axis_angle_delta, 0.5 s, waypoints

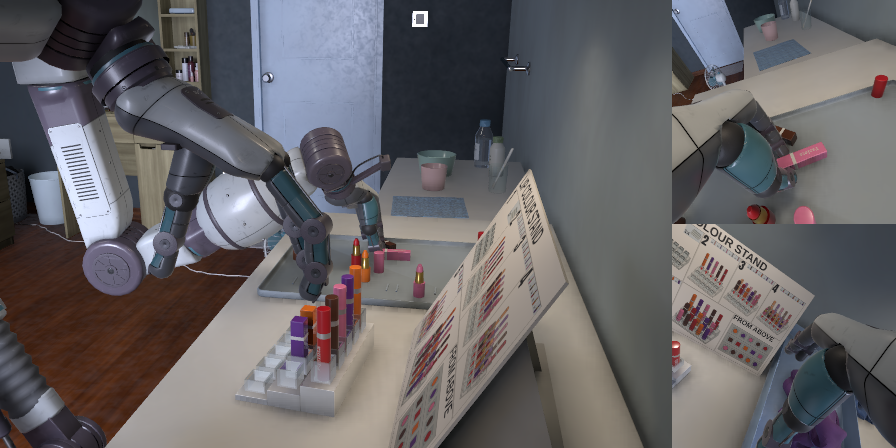R 581 -280 253, 0 0 -100, 100 0 0, 119, tips 21 -14 152, 30 130 154, 6 130 155. L 590 439 25, 30 3 -95, 10 -99 0, 7, tips 22 -39 154, 24 -77 155, 9 -54 92. Base. Camera 793 -796 462, -22 93 -30, 97 23 0

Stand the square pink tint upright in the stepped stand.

right position: 0.0 0.0 0.0; rotation: 0.95 0.32 0.04 0.1; thumb: 0.0 0.0 0.0; index: 0.0 0.0 0.0
left position: 0.0 0.0 0.0; gripper: 0.0; thumb: 0.1 -1.3 -0.4; index: 0.2 1.3 -0.4; middle: 0.0 0.1 -0.4
base: 0.0 0.0 0.0
